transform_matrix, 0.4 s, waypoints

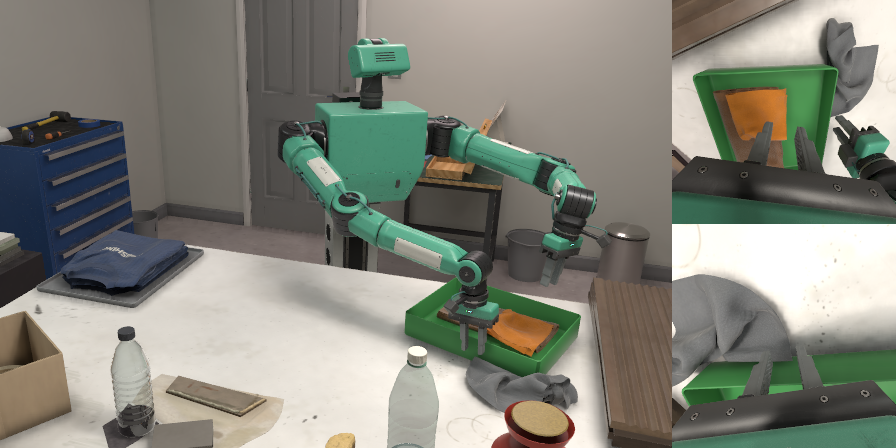R 760 62 865, 6 6 -100, -77 -64 -9, 32. L 738 265 1016, -2 -18 -98, 43 -89 16, 29. Base. Camera 1967 -615 1687, -90 24 -35, 25 97 2
right matrix: 0.640 -0.766 0.062 0.760 -0.769 -0.637 0.061 0.062 -0.007 -0.087 -0.996 0.865; gripper: 0.032
left matrix: 0.905 0.425 -0.018 0.738 0.415 -0.891 -0.183 0.265 -0.094 0.158 -0.983 1.016; gripper: 0.029
base: 0.000 0.000 0.000

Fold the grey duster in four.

right matrix: 0.606 -0.794 0.045 0.756 -0.795 -0.605 0.046 0.072 -0.009 -0.063 -0.998 0.828
